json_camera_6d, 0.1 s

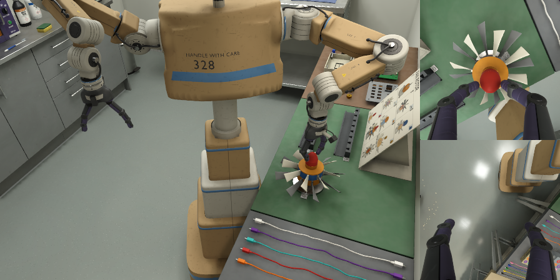R -328 -45 1109, 8 77 63, 100 -8 -3, 126, tips 0 -74 146, 0 74 147. L 375 53 1268, 9 76 64, -83 41 -38, 38, tips 0 28 145, 0 -27 146. Base. Camera 1809, -8 -77 -63
{"right": {"position": [-0.328, -0.045, 1.109], "rotation": [-0.025, -0.635, 0.772, 0.997, -0.076, -0.031], "gripper": 0.126, "thumb": [0.000, -0.074, 0.146], "index": [0.000, 0.074, 0.147]}, "left": {"position": [0.375, 0.053, 1.268], "rotation": [0.552, 0.497, -0.670, -0.829, 0.410, -0.379], "gripper": 0.038, "thumb": [0.000, 0.028, 0.145], "index": [0.000, -0.027, 0.146]}, "base": [0.000, 0.000, 0.000]}

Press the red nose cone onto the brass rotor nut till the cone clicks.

{"right": {"position": [-0.328, -0.045, 1.109], "rotation": [-0.025, -0.635, 0.772, 0.997, -0.075, -0.030], "gripper": 0.126, "thumb": [0.000, -0.074, 0.146], "index": [0.000, 0.074, 0.147]}, "left": {"position": [0.374, 0.054, 1.268], "rotation": [0.552, 0.497, -0.670, -0.829, 0.410, -0.380], "gripper": 0.043, "thumb": [0.000, 0.030, 0.145], "index": [0.000, -0.029, 0.146]}, "base": [0.000, 0.000, 0.000]}
